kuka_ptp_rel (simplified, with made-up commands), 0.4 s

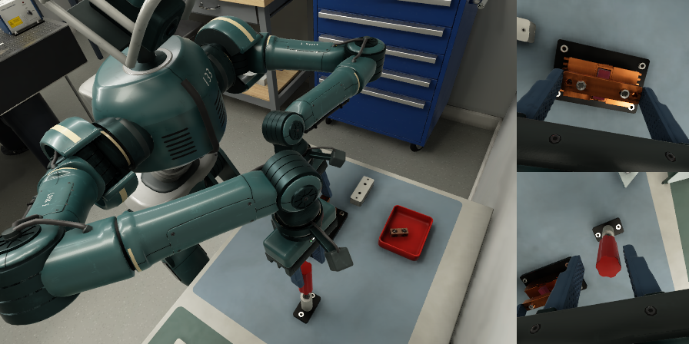R joints 118 33 -108 100 -72 83 70, 468 -130 165, 9 0 -100, -14 -99 -1, 45. L joints 88 23 -86 121 -108 96 97, 388 34 83, 31 0 -95, 1 -100 0, 85. Torso joints 376. Base. Camera 622 -361 704, -48 49 -73, 80 58 -13

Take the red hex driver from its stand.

R: PTP_REL {A1 -4.95, A2 -0.70, A3 -3.73, A4 -0.67, A5 -0.43, A6 -3.89, A7 2.85}
L: PTP_REL {A1 -0.29, A2 -0.29, A3 -0.61, A4 -0.30, A5 -0.51, A6 0.03, A7 0.02}
L: GRIP(46.4)
